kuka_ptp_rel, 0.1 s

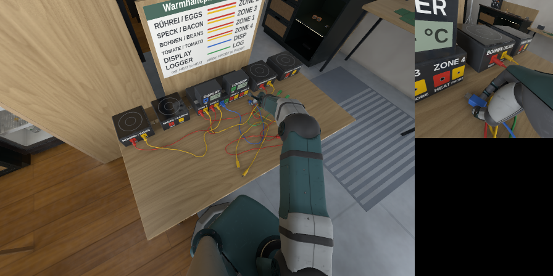R joints -39 71 61 4 38, 643 507 814, -6 42 -90, 99 16 0, 5, tips 16 33 123, 16 62 124, 7 44 66. Torso joints 646. Base. Head 47 62. Camera -16 220 1579, 32 34 -88, 73 -69 0

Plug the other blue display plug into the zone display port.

PTP_REL {A1 0.13, A2 -0.23, A3 2.62, A4 -5.17, A5 5.33}
GRIP(0.1)
SET_thumb({thumb_x 0.0, thumb_y -1.1, thumb_z 1.0})
SET_index({index_x -0.1, index_y 1.8, index_z 1.3})
SET_middle({middle_x 0.0, middle_y 0.0, middle_z -1.0})
